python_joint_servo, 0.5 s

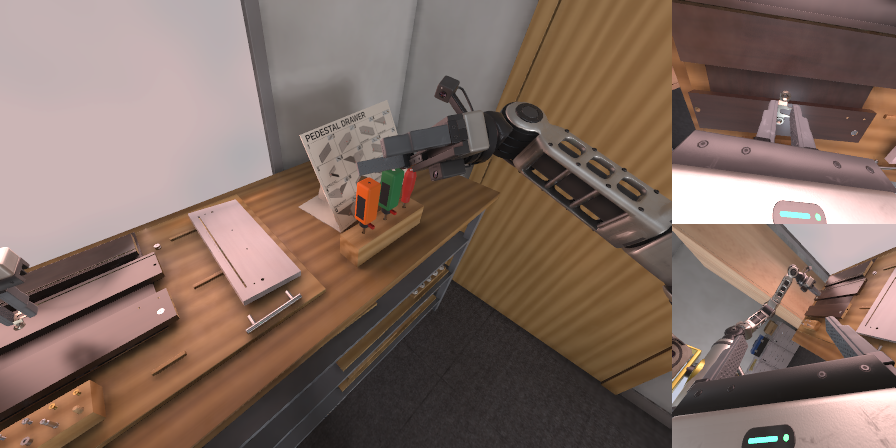R joints 55 49 -44 97 145 -67 -27, 429 -93 380, -15 98 -8, 77 7 -64, 110. L joints 29 66 -21 78 67 -96 25, 415 526 121, 0 0 -100, 47 -88 0, 18. Torso joints 479. Base. Camera 124 -8 540, 75 -8 -66, -10 -99 0
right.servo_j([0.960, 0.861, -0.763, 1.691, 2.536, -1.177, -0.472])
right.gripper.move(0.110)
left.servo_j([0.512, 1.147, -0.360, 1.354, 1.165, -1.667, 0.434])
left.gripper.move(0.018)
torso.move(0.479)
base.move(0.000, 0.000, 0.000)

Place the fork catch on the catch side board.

left.servo_j([0.561, 1.099, -0.426, 1.425, 1.150, -1.686, 0.172])
left.gripper.move(0.000)
